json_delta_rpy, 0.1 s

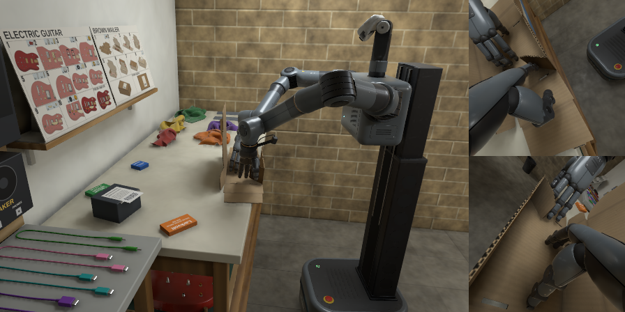R 571 -45 856, 12 0 -99, 16 99 2, 96, tips 17 -13 121, 29 101 125, 6 107 125, -18 107 121. L 530 187 888, -2 42 -91, -7 91 42, 73, tips 35 -60 102, 33 -142 97, 6 -156 97, -22 -145 97. Base. Camera 589 1389 1465, 1 -93 -37, -100 -1 2

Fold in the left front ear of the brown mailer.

{"right": {"grip": 0.89}, "left": {"position": {"x": -2.2, "y": -2.4, "z": -0.3}, "grip": 0.77, "index": {"index_x": -0.1, "index_y": 0.5, "index_z": 1.0}, "middle": {"middle_x": 0.0, "middle_y": 0.9, "middle_z": 2.1}, "ring": {"ring_x": -0.2, "ring_y": -0.5, "ring_z": -1.0}}}
